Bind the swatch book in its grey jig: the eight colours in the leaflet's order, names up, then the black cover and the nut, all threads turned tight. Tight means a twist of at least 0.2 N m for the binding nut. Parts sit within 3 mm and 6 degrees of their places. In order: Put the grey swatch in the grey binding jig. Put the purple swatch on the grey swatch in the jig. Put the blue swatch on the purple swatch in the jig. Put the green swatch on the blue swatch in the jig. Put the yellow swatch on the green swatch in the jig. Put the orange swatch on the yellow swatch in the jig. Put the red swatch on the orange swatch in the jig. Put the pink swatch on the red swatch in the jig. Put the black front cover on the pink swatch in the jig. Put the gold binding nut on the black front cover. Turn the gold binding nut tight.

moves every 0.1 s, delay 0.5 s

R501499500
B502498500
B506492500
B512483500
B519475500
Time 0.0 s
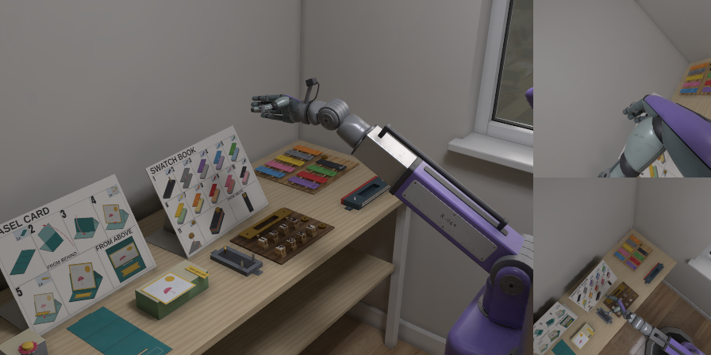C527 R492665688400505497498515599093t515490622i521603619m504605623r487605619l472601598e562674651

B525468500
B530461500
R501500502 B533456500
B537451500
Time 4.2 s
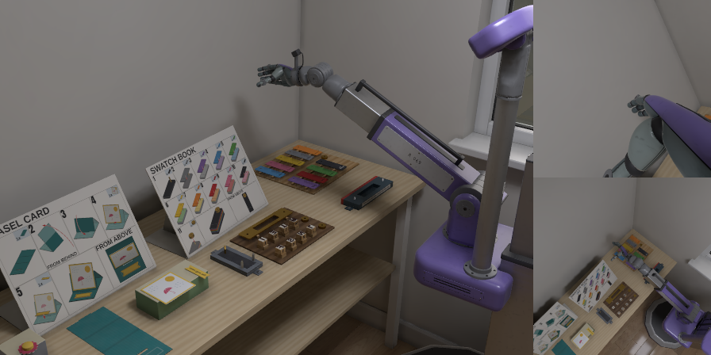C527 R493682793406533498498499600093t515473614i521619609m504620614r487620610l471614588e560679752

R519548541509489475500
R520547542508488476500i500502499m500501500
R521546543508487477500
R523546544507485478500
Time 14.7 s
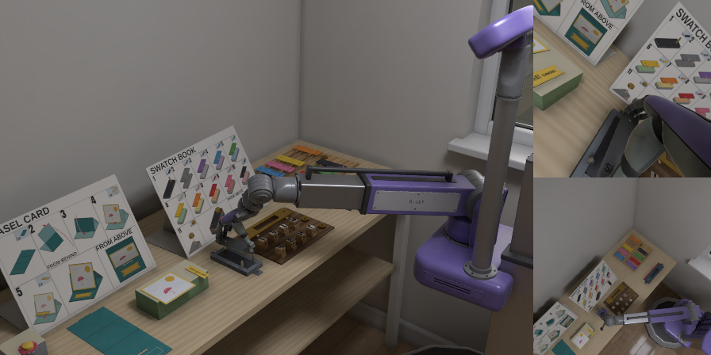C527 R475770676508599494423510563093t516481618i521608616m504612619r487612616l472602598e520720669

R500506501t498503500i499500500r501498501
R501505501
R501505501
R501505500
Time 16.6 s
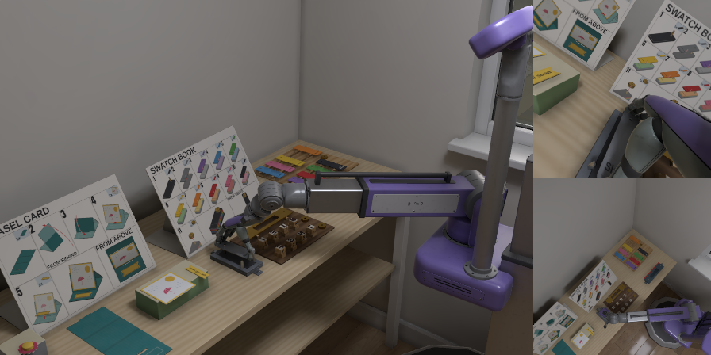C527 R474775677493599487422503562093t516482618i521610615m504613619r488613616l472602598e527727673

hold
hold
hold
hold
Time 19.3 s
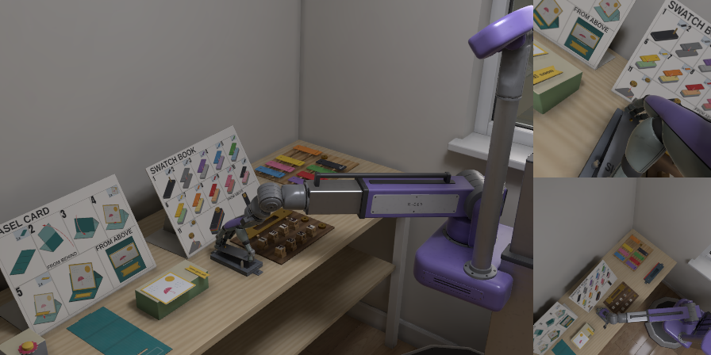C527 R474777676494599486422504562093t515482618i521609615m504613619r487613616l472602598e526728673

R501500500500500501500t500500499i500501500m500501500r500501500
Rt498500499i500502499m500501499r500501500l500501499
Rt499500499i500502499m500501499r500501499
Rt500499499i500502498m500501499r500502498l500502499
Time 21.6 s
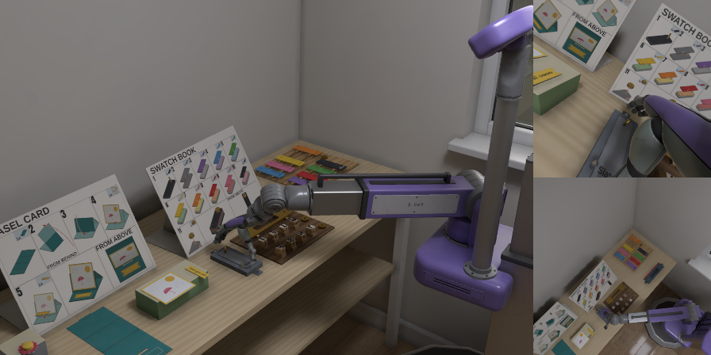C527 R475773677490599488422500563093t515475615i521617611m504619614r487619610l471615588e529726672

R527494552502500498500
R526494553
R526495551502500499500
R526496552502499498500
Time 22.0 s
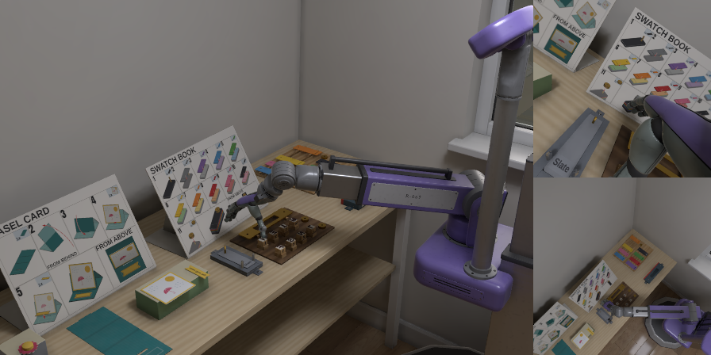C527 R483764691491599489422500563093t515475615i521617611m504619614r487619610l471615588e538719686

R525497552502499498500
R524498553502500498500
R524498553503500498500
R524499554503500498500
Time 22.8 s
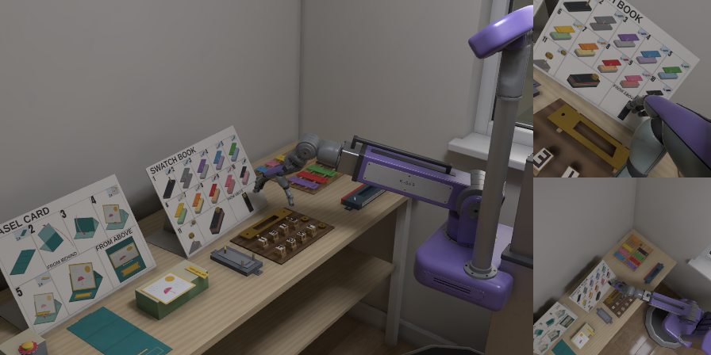C527 R505761736495600492421501561093t515475615i521617611m504619614r487619610l471615588e556716719

R521504554502500499500
R520506554502500499500
R520507554502500499500
R519510554502500499500
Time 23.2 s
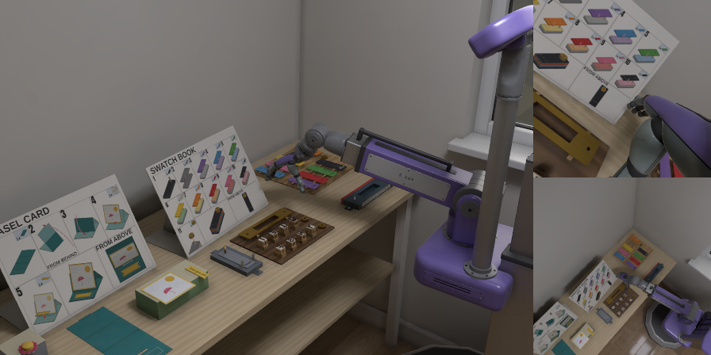C527 R515761757498600495421502561093t515475615i521617611m504619614r487619610l471615588e563716735

R518514550502500499500
R513522536
R508529521
R504525509
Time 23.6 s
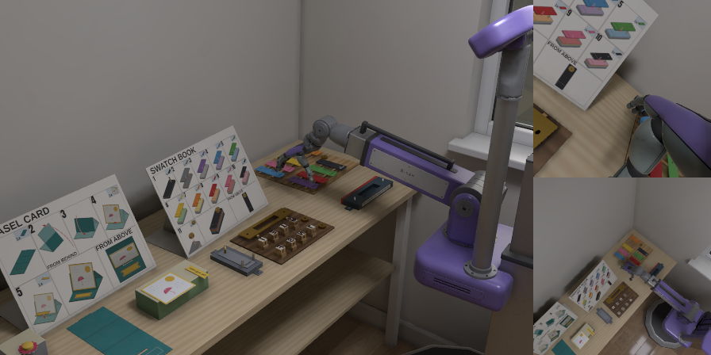C527 R524763779500600496421502561093t515475615i521617611m504619614r487619610l471615588e568717753

R502516502
R501507499
hold
R500499500
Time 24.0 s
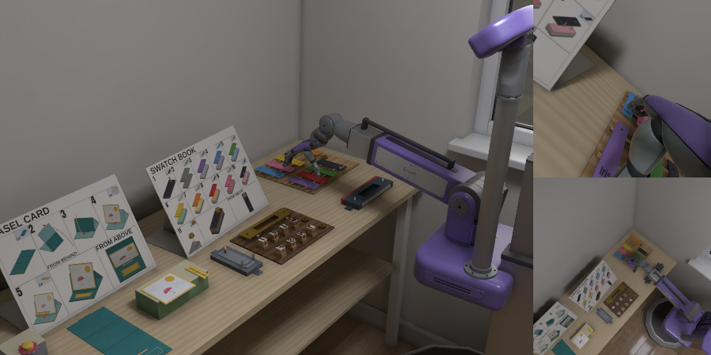C527 R531769799501600498420502560093t515475615i521617611m504619614r487619610l471615588e573722769

hold
hold
R500504500
R500509500
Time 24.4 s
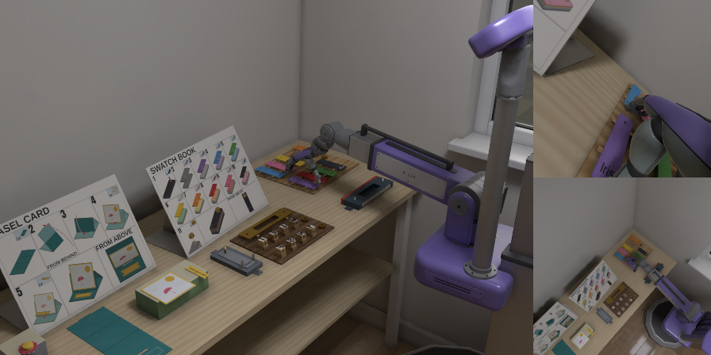C527 R532777801501600499420502561093t515475615i521617611m504619614r487619610l471615588e573728770

R500513500
R500512500
R501508500
hold
hold
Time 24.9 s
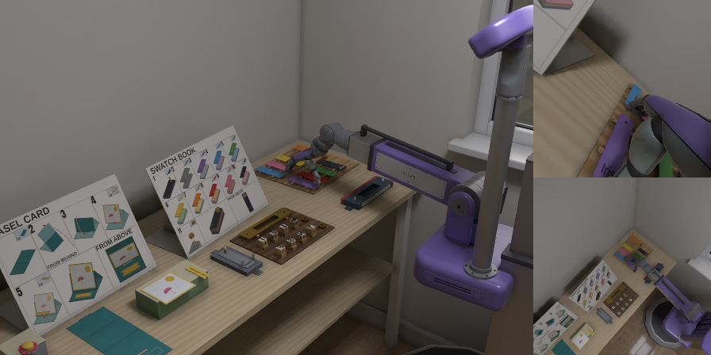C527 R531779801501600499421502561093t515475615i521617611m504619614r487619610l471615588e573729770

Rt500502500i500498501m500499501l500498502
Rt500505501i500495503m500496503r500497503l500495504
Rt500505501m500496503l500495504
Rt500505502i500496503m500495503r500496503l500495504
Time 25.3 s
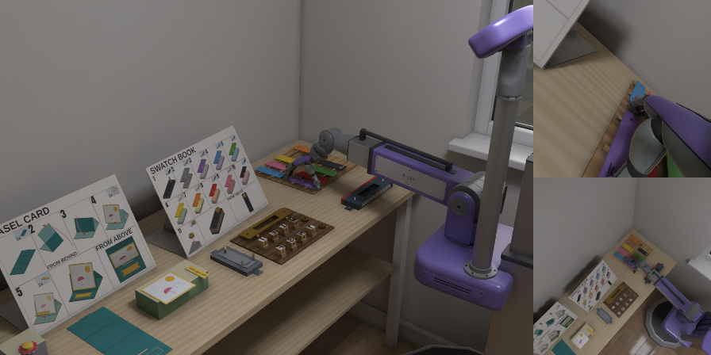C527 R531783801501600499421502561093t515475615i521617611m504619614r487619610l471615588e573733770

Rt500504502i500497502m500495503r500494504l500495504
Rt500499500i500501499m500496503l500495504
Rt500501500i500499500m500501499r500494503
Rt500505502i500497501m500501499r500498501
Rm500500499r500498501
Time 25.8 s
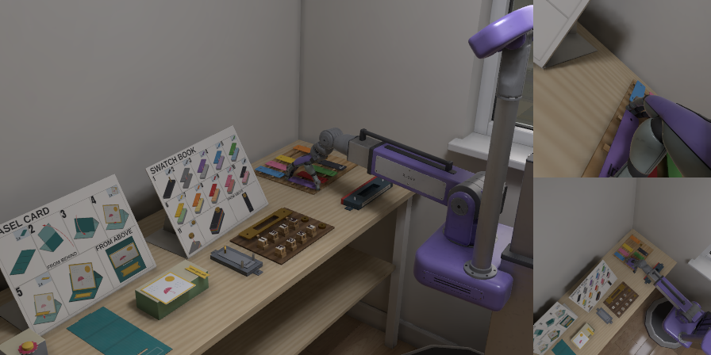C527 R531783801501600499421502561093t515480616i521613613m504615617r487617613l471610592e573733770

Ri500497502m500498501
Rr500496501
Rr501496502
Rm500499500r501497501
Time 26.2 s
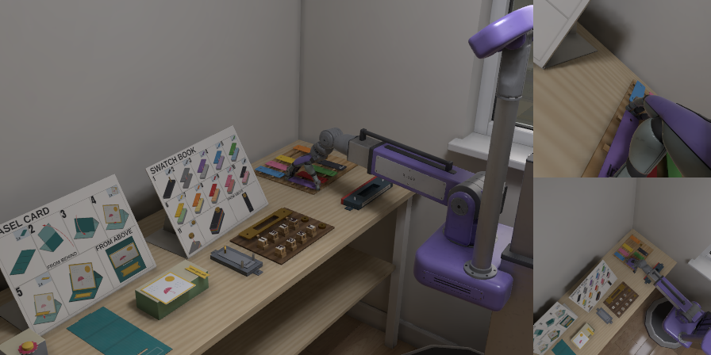C527 R531783801501600499421502561093t515479616i521613613m504613619r487612616l471604597e573733770

hold
R500495500
R500486500
R500472498
R499458495
R494456484t498503501
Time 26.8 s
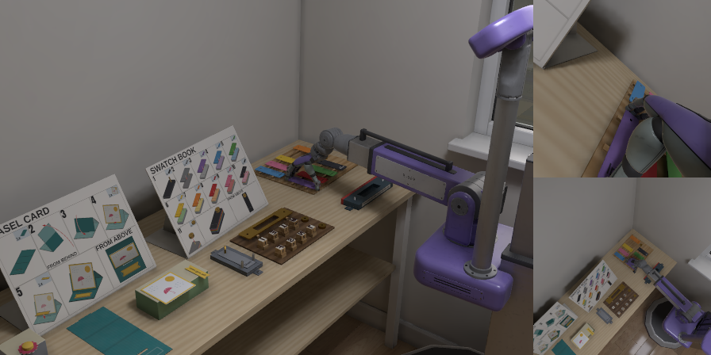C527 R531783801501600499421502561093t516481617i521612614m504613618r487612616l471604597e573733770

R487466468499500499500
R482478454
R480486448
R479490447
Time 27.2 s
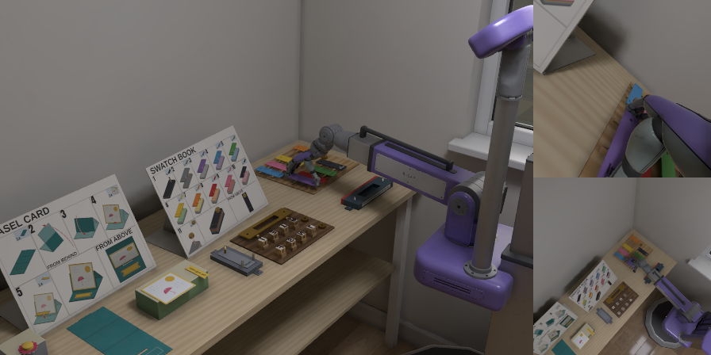C527 R531779801501600499421502561093t516481618i521612614m504613618r488612616l471604597e573729770

R479493447499500499500
R478494447
R478495447499501499500
R478496447
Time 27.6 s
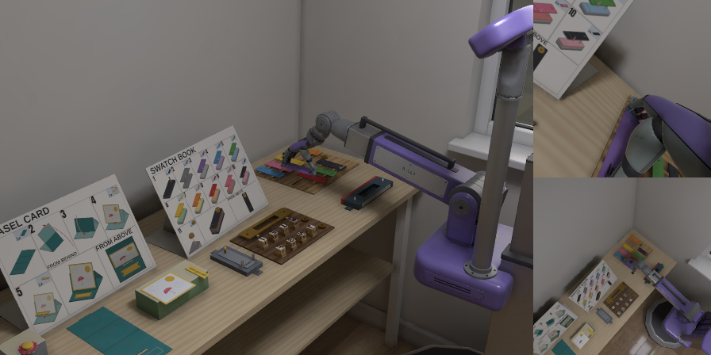C527 R527764792502600498421503561093t515481618i521612614m504613618r488612616l471604597e569717761

R478497447498500500500
R478498448498500499500
R478499448t500502500r499497501
R477500447
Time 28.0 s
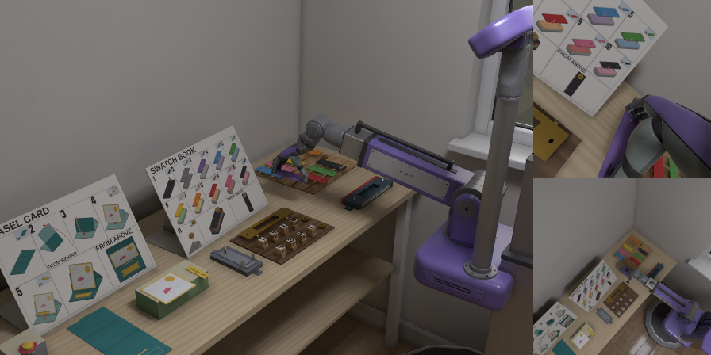C527 R519761771503600498421504561093t515481618i521612614m504613618r488612616l471604597e561714743

R477501448498500499500
R477501449
R477502449
R478503448499501500500
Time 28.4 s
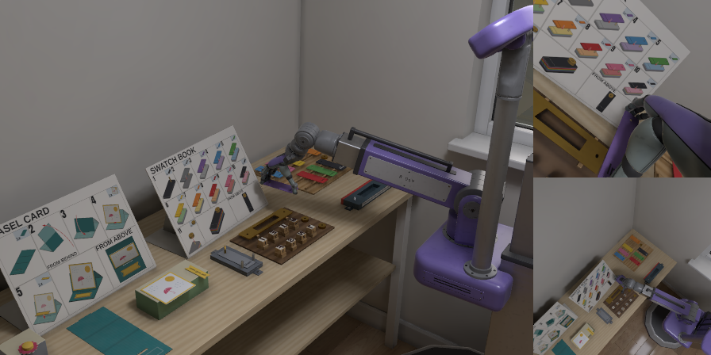C527 R508759746505600497422506562093t515481618i521612614m504613618r488612616l471604597e553713726

R477503448t497502501i500498501m501498501r501498501
R477504448498500499500
R477505448
R477506449
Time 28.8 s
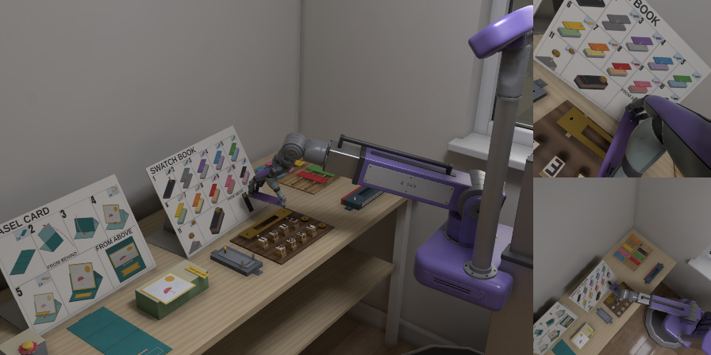C527 R498760725506600496422507562093t516481617i521612614m504613618r487612615l471604597e543713709

R476506448499500500500t500503500i500499500m500499500r500497501
R479507454
R483510461
R489512474
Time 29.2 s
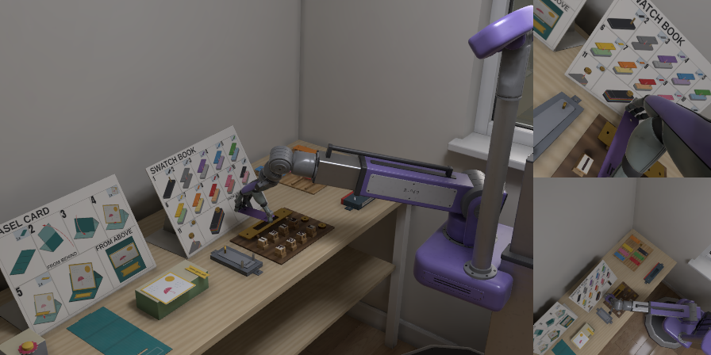C527 R488762703507600495423509563093t515481618i521612614m504613618r487613615l471604597e533714691

R495512488
R499509498
R501504501
hold
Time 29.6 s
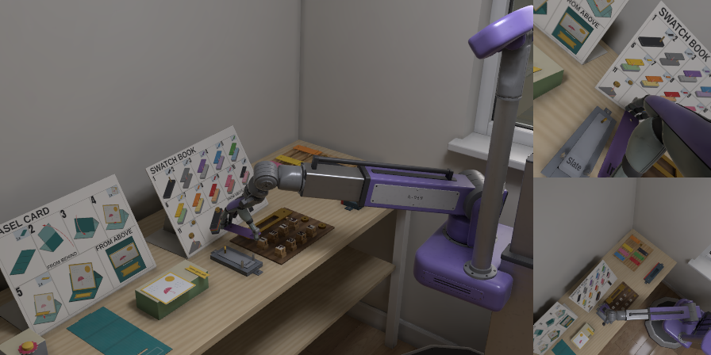C527 R478765683508600494423510563093t516482617i521613614m504613618r487613615l471604597e522716675

hold
hold
R501503502499500502500
R502507502498499504500
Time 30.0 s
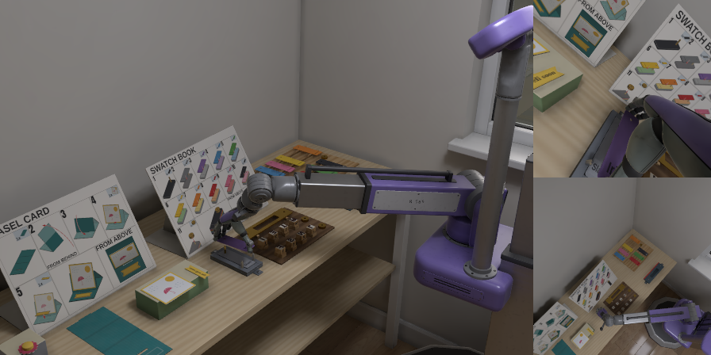C527 R474770676508600494423510563093t516482617i521613614m504614618r487613615l471604597e519720669

R502508502
R501507501
R500506500500500501500
R501506500
R501505500
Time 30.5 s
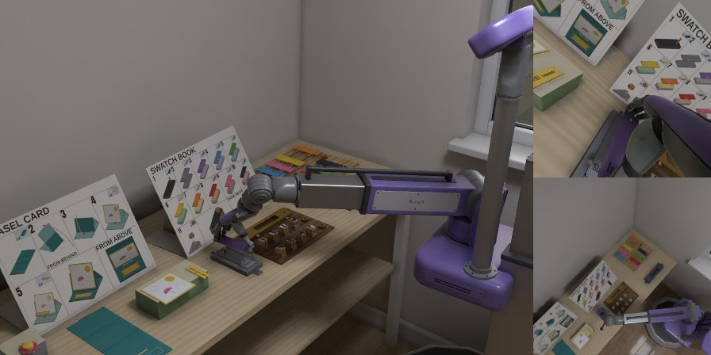C527 R474770676507600493423510563093t516482617i521613614m504614618r487613615l471604597e520721669

R501505501
R501503501
R501502501
hold
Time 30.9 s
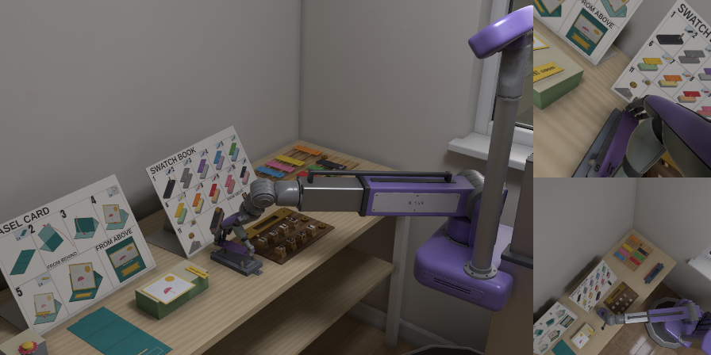C527 R474774676504600492422508562093t516482617i521613614m504614618r487613615l471604597e521724670

hold
R501499500t497501500i501497501m499498500r501498501
hold
hold
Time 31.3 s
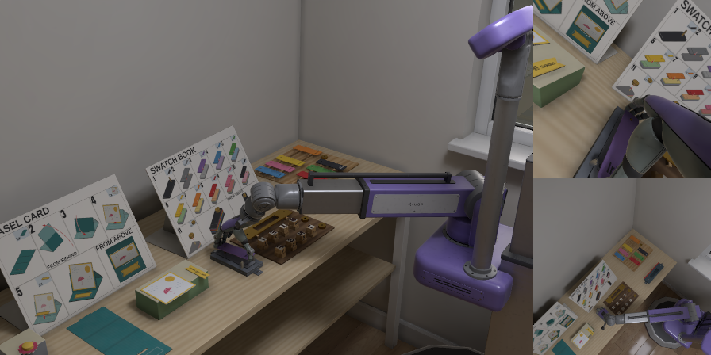C527 R475776676504600492422508562093t516482617i521613614m504614618r487613615l471604597e522726670

hold
R501501500501500501500t499501500i500498501m500498501r500496502
R501504500501500502500
R501505500501500502500
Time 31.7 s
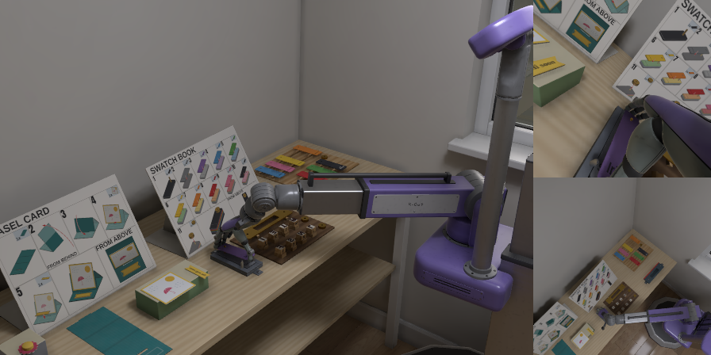C527 R475777676504600492422508562093t516482617i522613614m504614618r487613615l471604597e522726670

R501505500502500503500
R501506500502500503500
R501505500502500502500t497501501
R501503501t500501500i500499500m500499500r500499501
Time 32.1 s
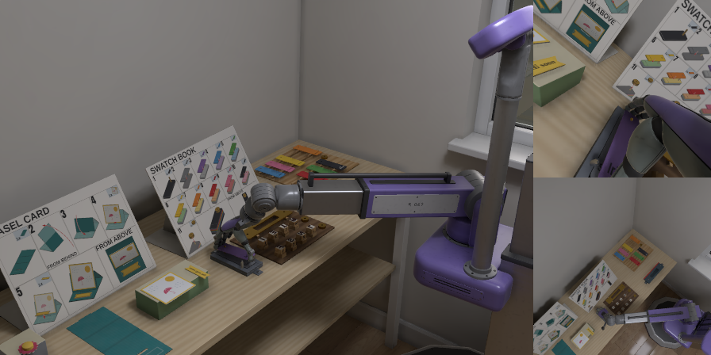C527 R475777676503600493422507562093t515482617i522613614m503614618r488613615l471604597e522727670

R501500501500501501500t501500500i500501500m500501500r500501500
Rt500500499i500501499m500501499r500501499l500501499
Rt498499499i500501499m500501499r500502499
R501499500t498499499i500501499m500502499r500502499l500502499
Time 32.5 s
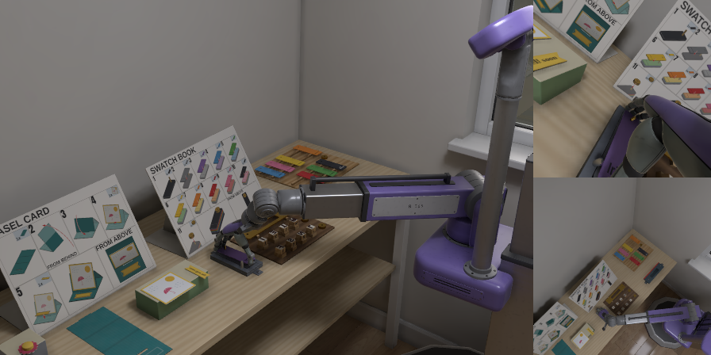C527 R474780676500600495421503562093t515482617i522613614m503614618r487613615l471604597e524730669

Rt500497499i500503498m500503498r500503498l500504498
Rt501495498i500503497m500504497r500503497l500504497
Rt501496499i500502499r500504496l500506495
Rr500502498l500505495
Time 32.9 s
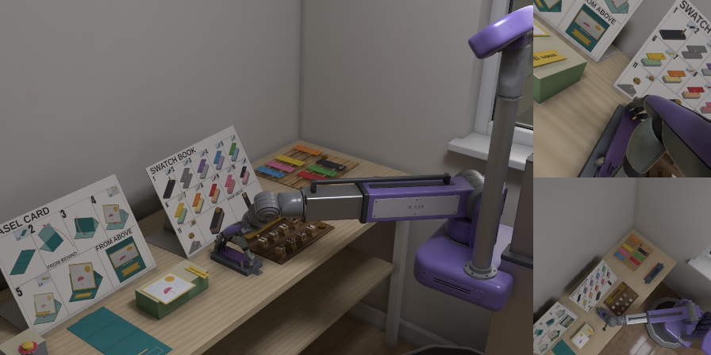C527 R474781676499600496422502562093t516481617i522614613m503614618r487614615l471604597e524731669

Ri499500500l500505496
Ri499500500
hold
hold
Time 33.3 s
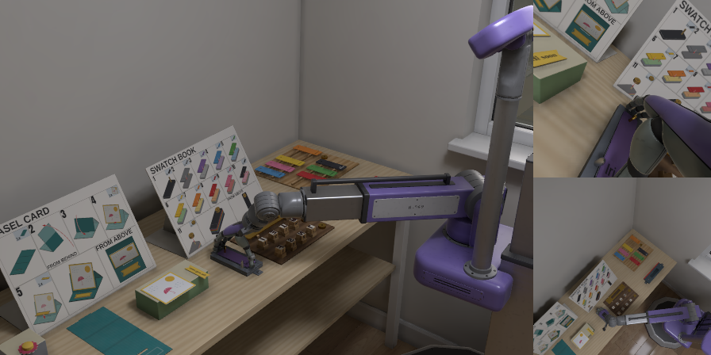C527 R475781676498600496422502562093t514478616i522616611m503618615r487617613l471608594e524731668

R501489500
R502478502
R509467507
R519462515
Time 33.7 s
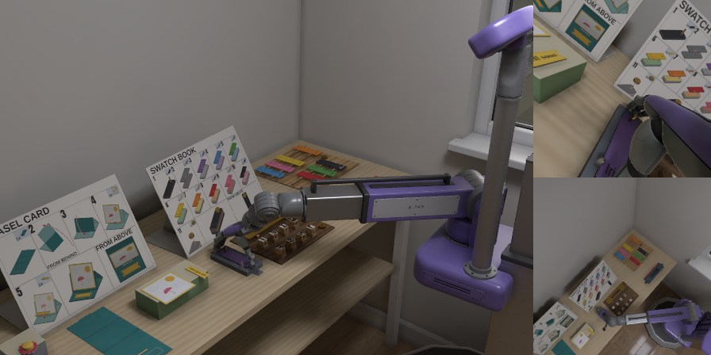C527 R475781676499600496422502562093t515475615i521617610m503619614r487619611l471614589e524731668

R532468525
R541481532
R545490538
R543493541501499499500
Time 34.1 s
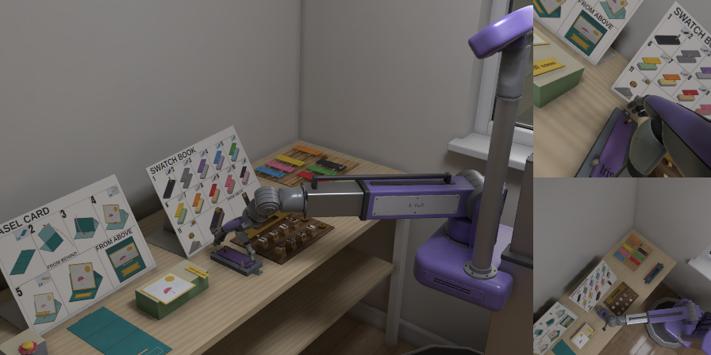C527 R475775677499600496422502562093t515475615i521617611m503619614r487619611l471614589e524728669

R540494544
R537494547
R532495550
R525495552
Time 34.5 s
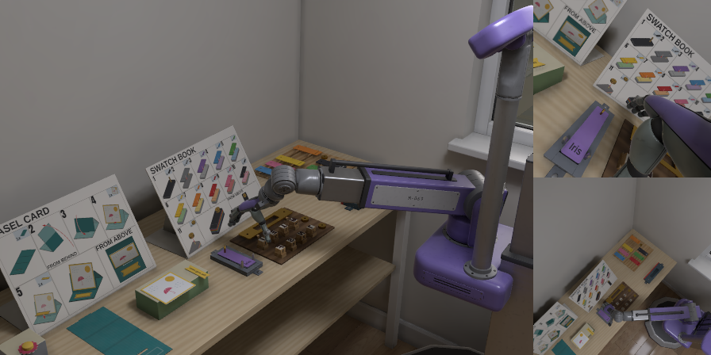C527 R488764687498600495422501562093t515475615i521617611m503619614r487619611l471614589e536718676

R519496555501500499500
R513497557
R513498559
R515499559501500499500
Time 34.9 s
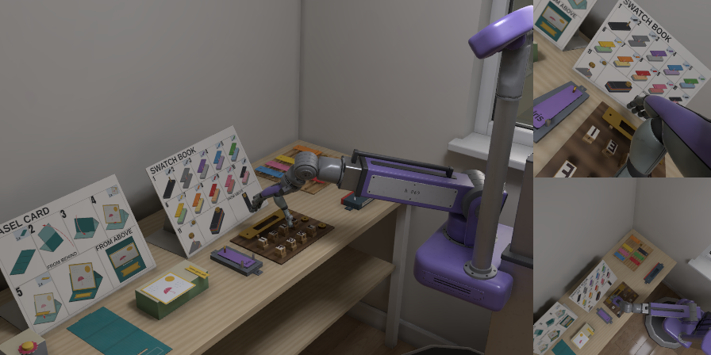C527 R504762705499600496421501562093t515475615i521617611m503619614r487619611l471614589e552717691

R517499558
R515500556
R509501557
R502502559501500500500
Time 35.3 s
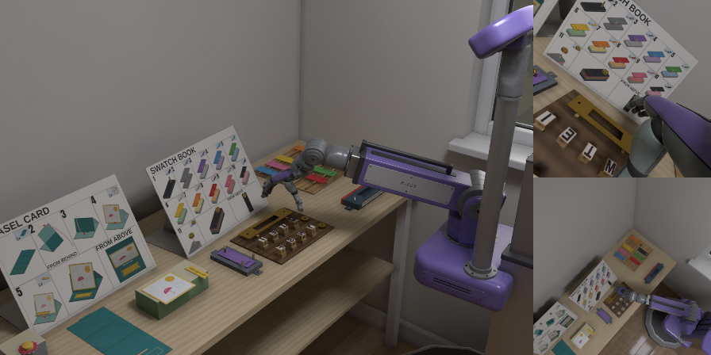C527 R511761727499600496421502561093t515475615i521617611m503619614r487619611l471614589e560716708

R496502559
R493502559502500500500
R491503559
R488504558501500499500
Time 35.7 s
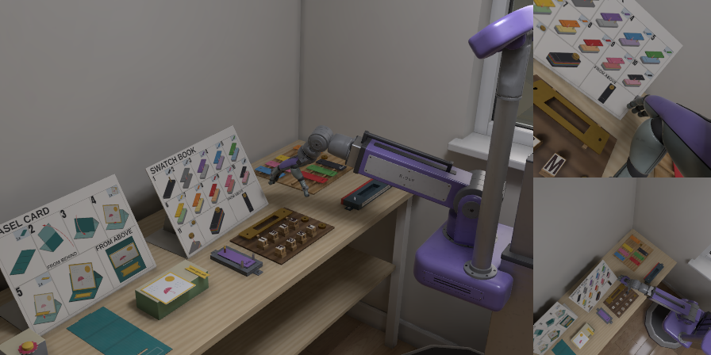C527 R518761750500600496421502561093t515475615i521617611m503619614r487619611l471614589e564716726

R486504557
R484504557501500500500
R483504556
R481505555
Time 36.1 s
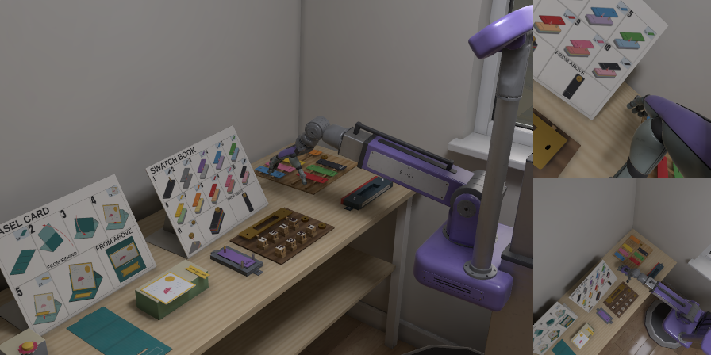C527 R517762772501600497421502561093t515475615i521617611m503619614r487619611l471614589e562716746

R479507555
R480510551
R485519537
R491527522501500500500
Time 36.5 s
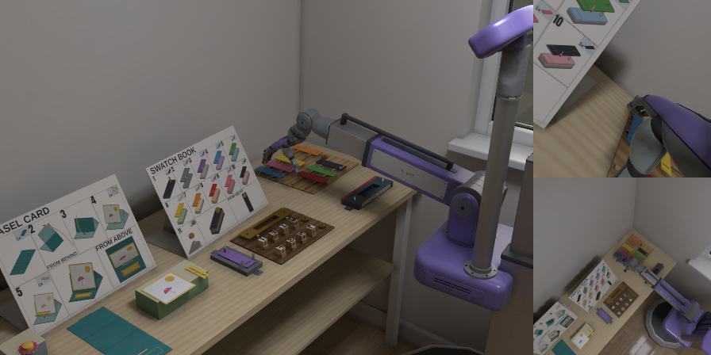C527 R511764798502600497420503560093t515475615i521617611m503619614r487619611l471614589e555717768

R496524509
R499516502
R500507499
hold
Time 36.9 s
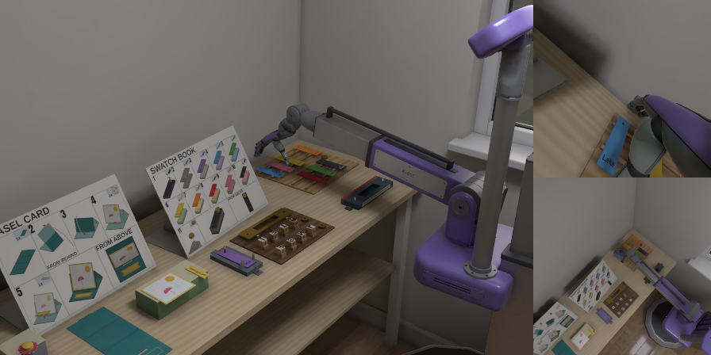C527 R503768820502600497420503560093t515475615i521617611m503619614r487619611l471614589e546719788

hold
hold
hold
hold
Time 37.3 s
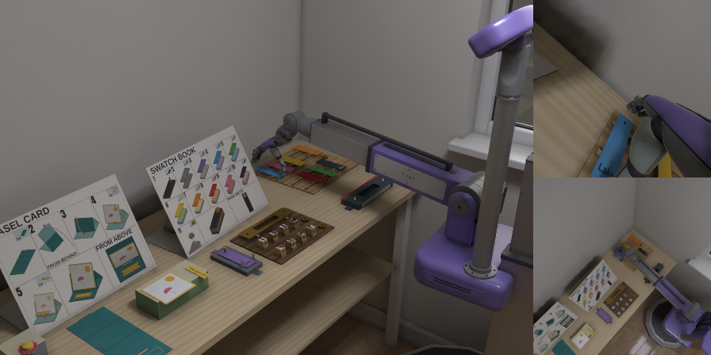C527 R501777824502600498420503560093t515475615i521617611m503619614r487619611l471614589e543727794

hold
R501498499
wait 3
R501504500
R501509500
R501512500
R501512500
R501507500
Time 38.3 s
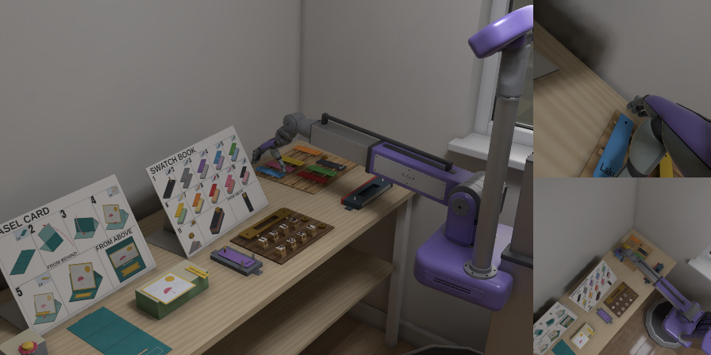C527 R501777823502600498420503560093t515475615i521617611m503619614r487619611l471614589e543728793

hold
R501499500
Rt500504502i500496503m501497503r500496503l501496503
Rt500506502i500494504m501495504r500495504l501495504
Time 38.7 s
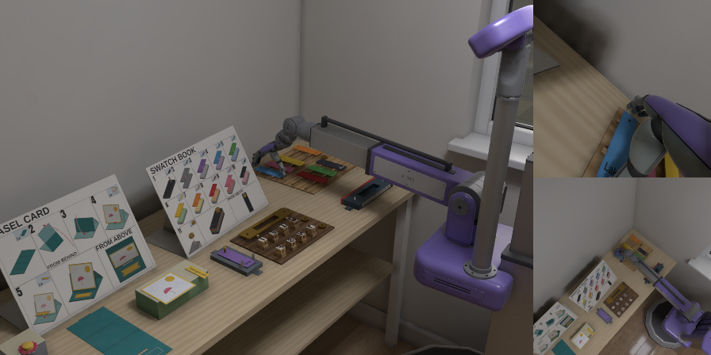C527 R501781824502600498420503560093t515475615i521617611m503619614r487619611l471614589e543731793

Ri500494504m500495504r500494504l500496504
Ri500494504m500494504r500494504l500496504
Rt500497499i500499500m500494503r500493504l500495504
Rm500493503r500499500
Rm500493503l500495503
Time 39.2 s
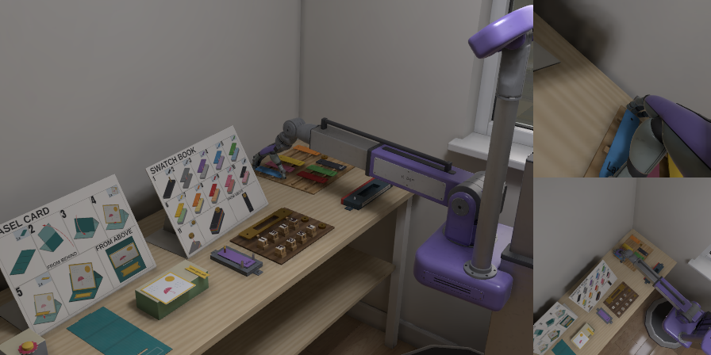C527 R501783824502600498420503560093t515477616i521615612m504618616r487617612l472612590e543733794

Rl500494504
R501500499500500500500i500501500m500493503
Rm500492502
Rt500504502i500499501m500496501l500501499
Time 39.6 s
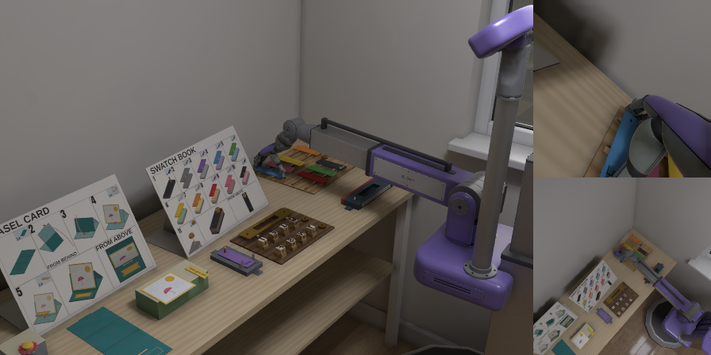C527 R501783824502600498420502560093t515478616i521611615m504612620r487611617l472606595e543732794

Rt500506503i500498501m500495501
hold
Rt499506501i500496502m500492502l500499501
Ri500495502
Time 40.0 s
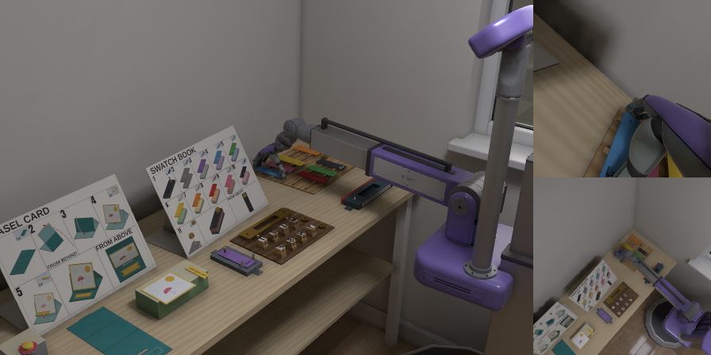C527 R501782824501600499420502560093t515477616i521612614m504611621r487612615l472600599e543732793

hold
Rt498504501
R501499500
R501491500
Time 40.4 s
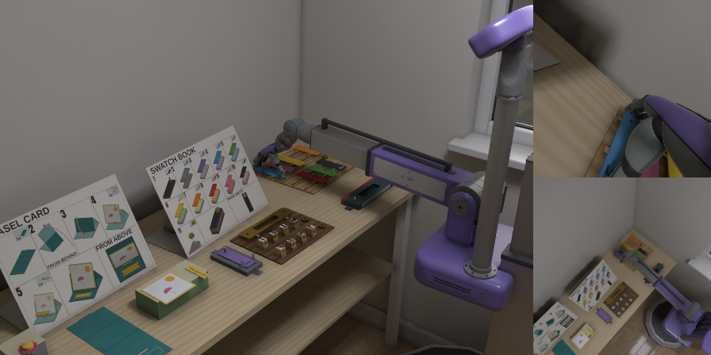C527 R501783824501600499420502560093t516480618i521611615m504611621r487612615l472601599e543732793

R501480500
R503463496t497503501m501490503
R505453489
R512461472
R518476457
